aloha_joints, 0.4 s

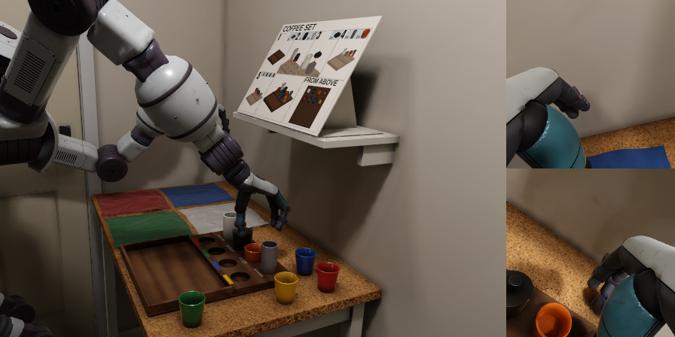R joints 32 136 -43 117 53 -3 81, 542 -662 130, 5 -2 -100, 96 -27 5, 83, tips 21 6 153, 30 110 155, 5 110 155. L joints 96 -10 -27 87 3 -114 30, 839 -111 264, 0 0 -100, -100 0 0, 119, tips 21 13 152, 30 -130 154, 6 -130 154. Torso joints 337. Base. Camera -231 -1388 570, 69 68 -26, 71 -71 4
[1.669, -0.172, -0.467, 1.516, 0.058, -1.984, 0.516, 1.00, 0.021, 0.013, 0.152, 0.030, -0.130, 0.154, 0.006, -0.130, 0.154, 0.565, 2.370, -0.755, 2.036, 0.923, -0.052, 1.409, 0.70, 0.021, 0.006, 0.153, 0.030, 0.110, 0.155, 0.005, 0.110, 0.155, 0.337, 0.000, 0.000, 0.000]

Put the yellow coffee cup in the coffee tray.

[1.671, -0.172, -0.466, 1.517, 0.058, -1.985, 0.516, 1.00, 0.021, 0.013, 0.152, 0.030, -0.130, 0.154, 0.006, -0.130, 0.154, 0.578, 2.353, -0.882, 1.881, 0.638, 0.299, 1.445, 0.70, 0.021, 0.006, 0.153, 0.030, 0.110, 0.155, 0.005, 0.110, 0.155, 0.336, 0.000, 0.000, 0.000]
